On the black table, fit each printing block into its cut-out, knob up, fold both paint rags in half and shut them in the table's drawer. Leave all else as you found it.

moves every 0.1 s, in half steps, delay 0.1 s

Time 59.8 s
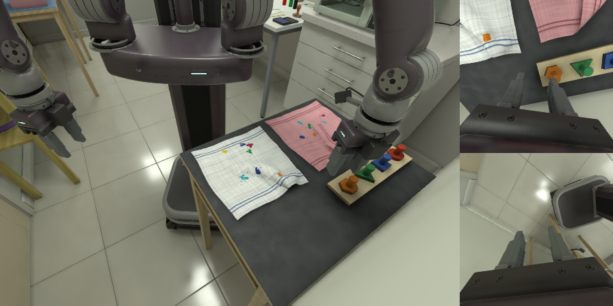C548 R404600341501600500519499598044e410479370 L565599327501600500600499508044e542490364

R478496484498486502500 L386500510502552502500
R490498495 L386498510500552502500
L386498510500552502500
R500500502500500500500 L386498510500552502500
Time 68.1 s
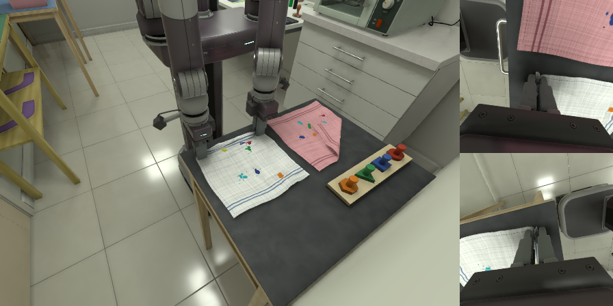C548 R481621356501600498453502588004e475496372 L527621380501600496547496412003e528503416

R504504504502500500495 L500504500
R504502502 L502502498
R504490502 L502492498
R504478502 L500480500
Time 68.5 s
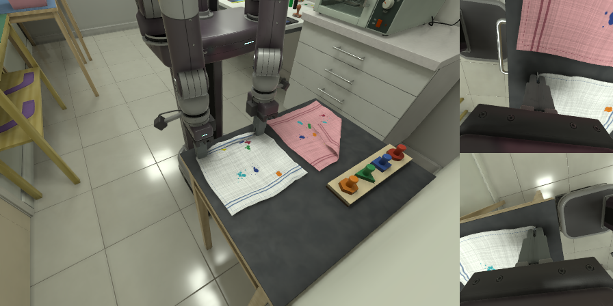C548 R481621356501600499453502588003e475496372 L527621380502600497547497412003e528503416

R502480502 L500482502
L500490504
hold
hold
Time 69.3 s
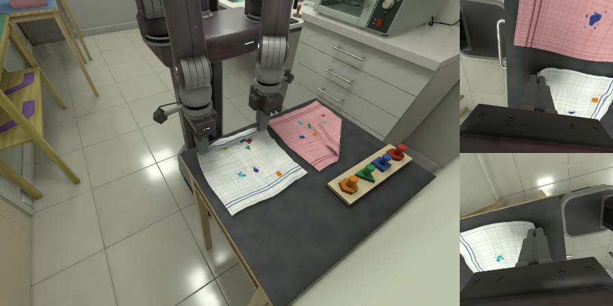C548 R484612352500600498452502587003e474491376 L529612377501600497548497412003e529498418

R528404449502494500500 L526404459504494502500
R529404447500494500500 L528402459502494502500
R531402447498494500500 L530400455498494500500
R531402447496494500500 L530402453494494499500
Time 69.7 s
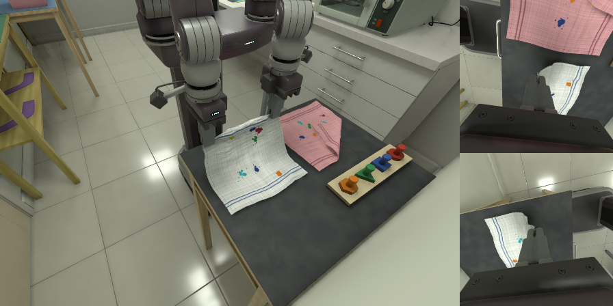C548 R489593342500600499448501586003e472481381 L534592368500600499552499414003e532490421

R535404445492496497500 L533404447486496497500
R537406442487500493500 L537406442478500498500
R539406440483500493500 L539408440474500496500
R539408440483500493500 L537412444474500496500
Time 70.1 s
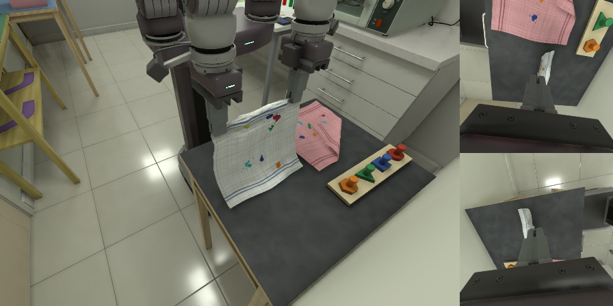C548 R497573330503600493447508584003e472476385 L542572357501599487553488416003e535483425

R532422451487500493500 L530428455480500498500
R521448468 L518458474488500499500
R496506504506500503500 L493514513504500500500
R472560545517500509500 L472560547518500502500
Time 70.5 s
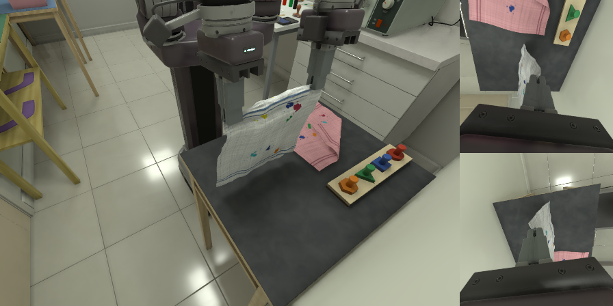C548 R502560321506599486447515583003e472474386 L547560349503597476553478418003e537480427

R456578570515500509500 L458576572520500502500
R451568579509500505500 L451568583514500503500
R448560587504500504500 L450560589510500501500
R446556589504500502500 L448558589512500501500
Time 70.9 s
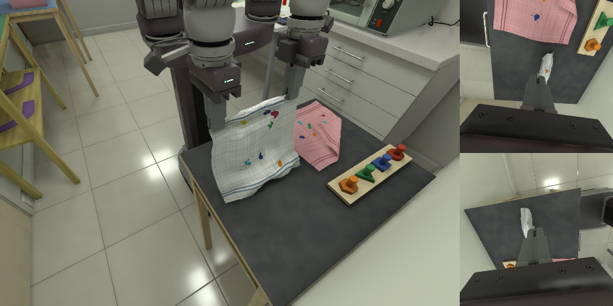C548 R493575335502600495447505584003e471474387 L538575363501599487553489416003e534481428

R445556585504500502500 L450556587512500501500
R447556583504500502500 L450556587512500501500
R449554583 L451554585510498501500
R451550579502500504500 L453550581510498501500
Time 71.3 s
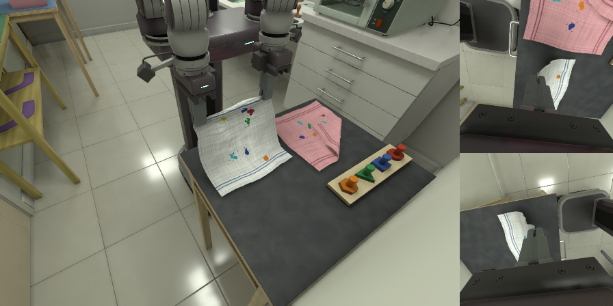C548 R482587352501600498447502585003e467473391 L527587380501600495553495415003e529480432

R460540564 L464540567508500501500
R472528545502500502500 L474530548506500501500
R486514523 L488516525
L497504510502500500500
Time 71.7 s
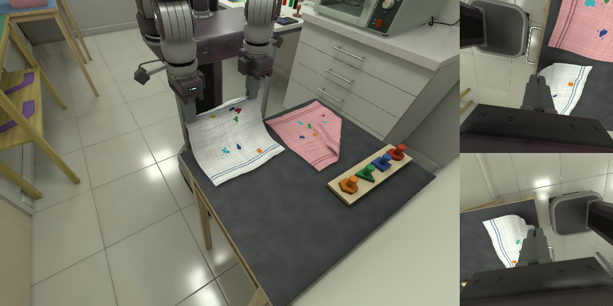C548 R475595365500600500447500585003e465474392 L519595392500600499554499416003e525482433

hold
hold
R500496500
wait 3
R511506483 L511508485
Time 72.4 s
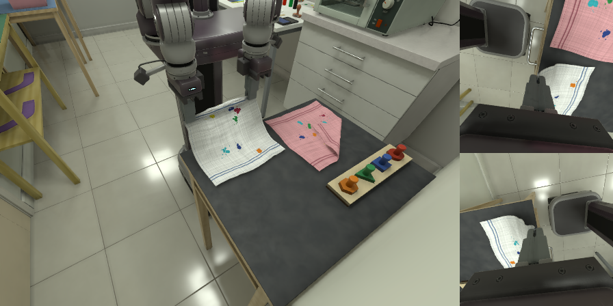C548 R475596365500600500447500585003e465474392 L519595393500600500553500415003e525482433

R523514466 L523516468
R537524444 L537526446
R546532432 L546534432
R550538425 L550540425
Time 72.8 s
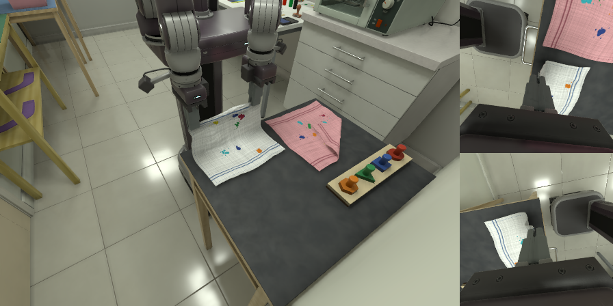C548 R479599359500600500447500585003e468478387 L523599387500600500553500415003e527486428

R550540425 L550542425
R544540434 L544544434
R539542442 L539544440
R534546449 L534546449
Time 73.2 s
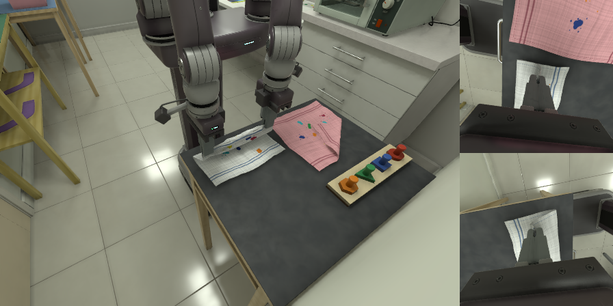C548 R488607344499600501447499585003e475489376 L533608372500600501553501415003e532497417

R530546455 L530548453498500500500
R525540464 L525542464
R520530472 L520532472
R513514485 L513516485
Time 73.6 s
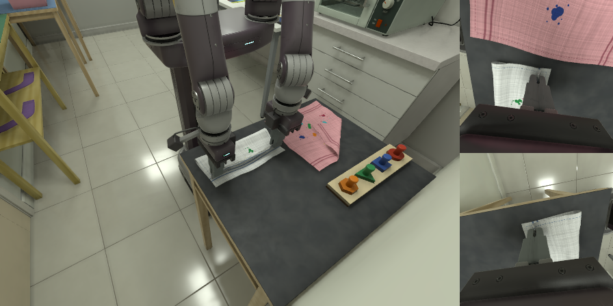C548 R494618334500600500447499585003e480502367 L539618361500600501553501415003e536511408

hold
L502500500
hold
R500500500500500500540 L502500500500500500540
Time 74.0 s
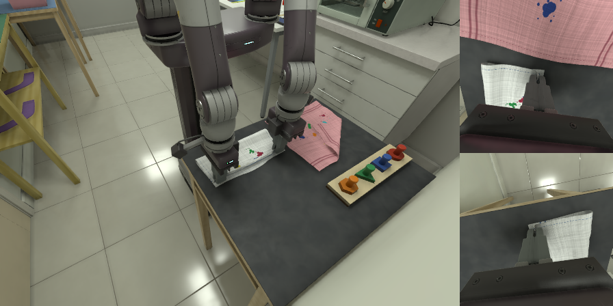C548 R495619333500600500447500585003e481502367 L540619360500600500553500415003e536512408

R500500500500500500540 L502500500500500500540
R500498502500500500533 L502500502500500500540
L500500502500500500540
R500498502 L500500502498500500540
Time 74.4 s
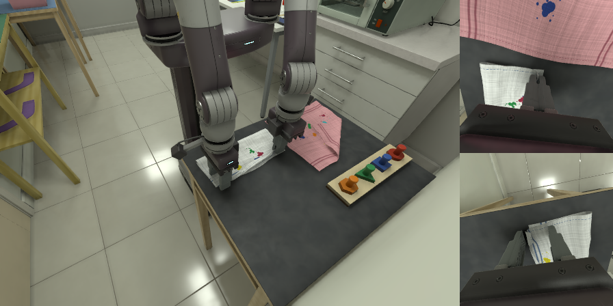C548 R495619333500600500447500585044e480503367 L540619360500600501553501415003e536512408

L500500502498500500518
R500494502 L500494502
R500472502 L500472502
R503452506 L503450506
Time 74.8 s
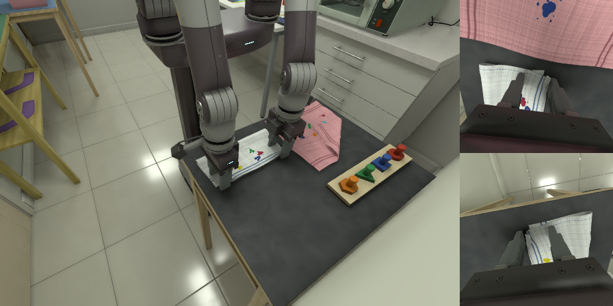C548 R495619333500600500447500585044e480503367 L540620360500600500553500415044e536512408

R518444526 L518444526
R537450553 L537450553
R553468576 L557470575
R564486589 L566488588502502500500
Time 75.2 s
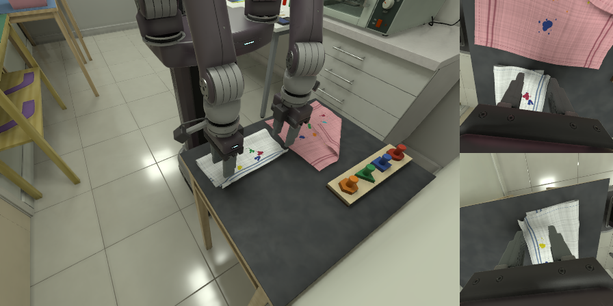C548 R500608339500600499447501585044e483492376 L545609367500600499553500415044e540499416

R569496594 L571498594
R569500596502502500500 L571498594
R569500596 L571498594
R569498598 L571498594
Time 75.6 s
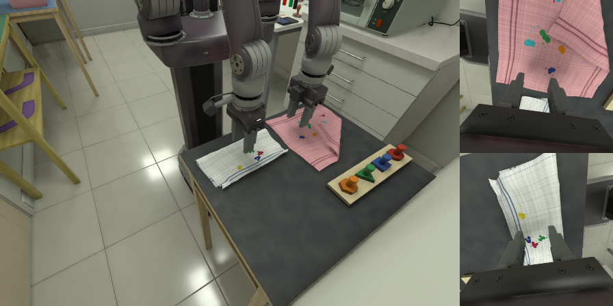C548 R513608356499600499447500585044e490490384 L558608383500600500553500415044e547494422

R567498598 L571498594500502500500
R567500596502502498500 L569498596
R567504594 L569502594
R566512590 L566510590500500498500
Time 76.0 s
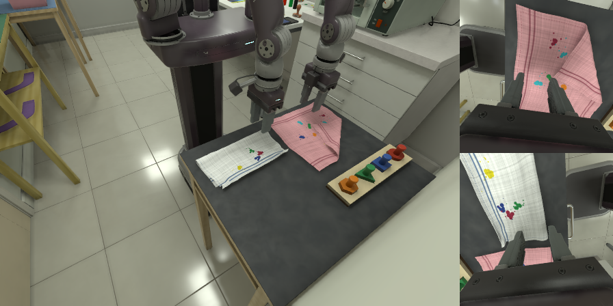C548 R527608376499600499448500585044e499489396 L572608403499600499552500415044e556489432

R555530577500500496500 L557528577500500496500
R542548561498500496500 L546546560497500494500
R523554534498500496500 L525552536
R509548513 L509546515
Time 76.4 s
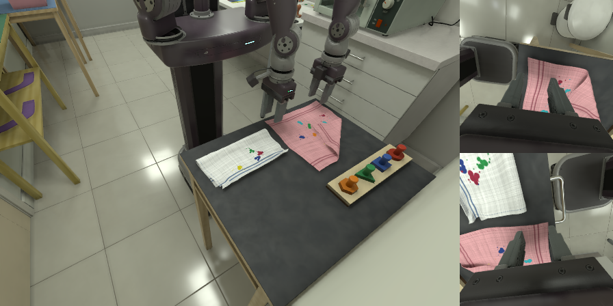C548 R538613391500600498448502586044e508494405 L584614419500600498552498415044e566492439

R498530504 L500528504
L498510502
R498500502
hold
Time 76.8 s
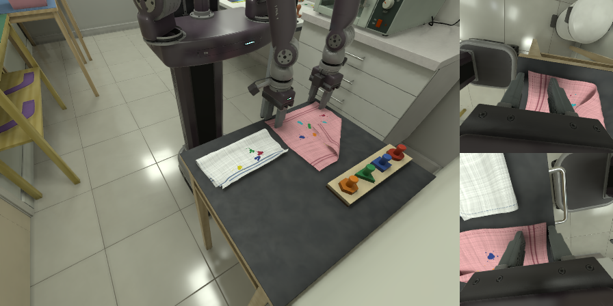C548 R539620393501600497449503586044e511499406 L586620421501600498552497414044e569497438

hold
hold
R498498498 L498498498
R498498496 L496498498
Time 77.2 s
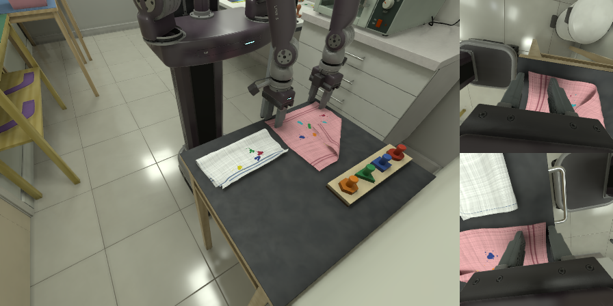C548 R539620393501600497448503586044e511500406 L586620421501600498552497415044e569497438

L496498498
hold
hold
hold
R498500500 L500500498500502500500
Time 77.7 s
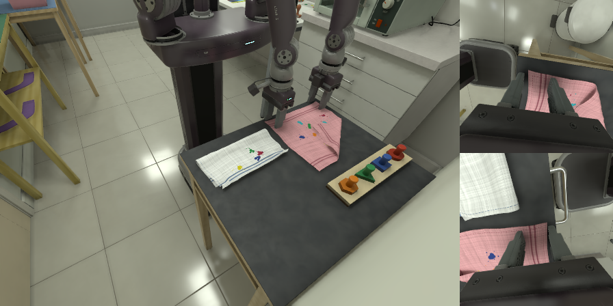C548 R539620393501600497448503586044e511500405 L586620421501600498552497415044e569497438

R496502500500502500500 L504502496500504500500
R496504498 L504502496
R498504498 L500502498
R498504500 L498502500
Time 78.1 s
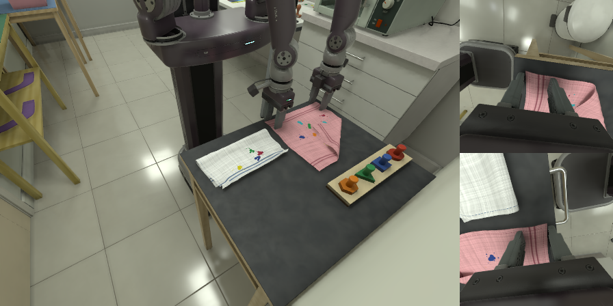C548 R539621392501600497449503586044e511500405 L587621420501600498550498414044e570497437

R498504502 L498504500
R498504500
L498504500
R498504500
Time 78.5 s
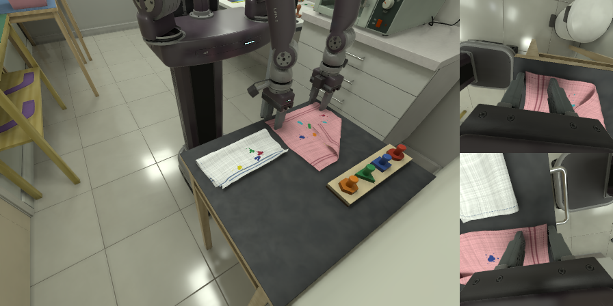C548 R539621392501600498449503586044e512501405 L587621420502600498550497414044e570498437

hold
hold
R498504500500502500500
R498504500502502500500
hold
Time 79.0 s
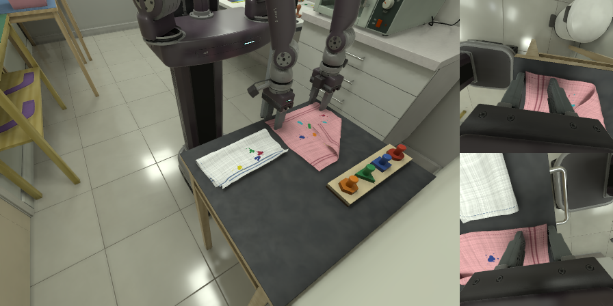C548 R539621392501600498450502586044e512501405 L587621420502600497550497414044e570498437

R498504500500500500500
hold
hold
R500504500500500500490 L498502498500500502490
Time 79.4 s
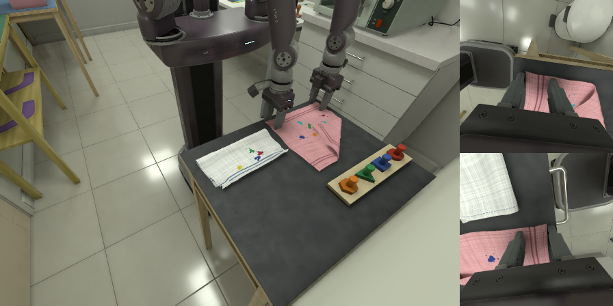C548 R539621392501600498450502586044e512501405 L587621420502600497550497414044e570498437

R502504498500500500490 L498502496500500502490
R502504498502500500490 L497504494500500500490
R502504498502500500490 L497504494500502500490
R502504500500500500490 L496504496502502502490
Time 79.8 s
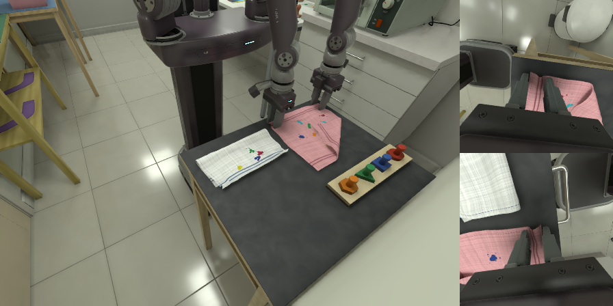C548 R540621392501600498450502586024e512501404 L587621419502600497550496414025e570498437

R502502500500500500490 L496500498502500502490
R500490502502500500493 L496490500500500502490
R498480502502500500493 L496480502500500500493
R498480502500500500495 L498480500500500500494
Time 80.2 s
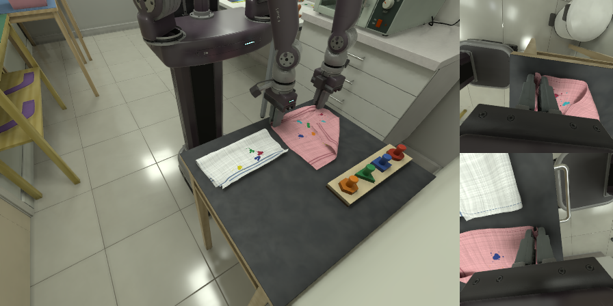C548 R541620391501600498450502586009e512501404 L587620418501600497550497414010e570497437

L496488500500500500495
hold
hold
R505478490 L505478491
